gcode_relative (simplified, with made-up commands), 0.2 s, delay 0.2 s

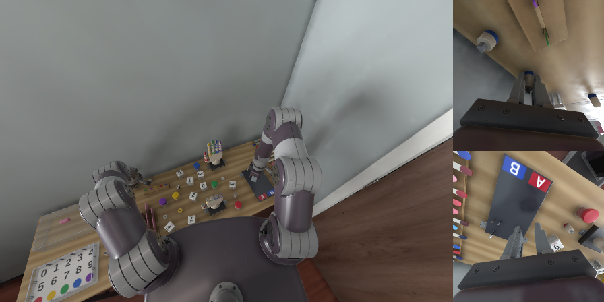R 402 -240 112, 0 0 -100, -79 62 0, 27. L 504 493 23, 18 34 -92, -87 49 1, 19. Base. Camera 17 -10 902, 60 -9 -79, -15 -99 0

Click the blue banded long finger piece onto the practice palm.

T2 G91 G1 X0.0 Y0.0 Z23.8 A-0.1 B0.1 C0.0 S0.2
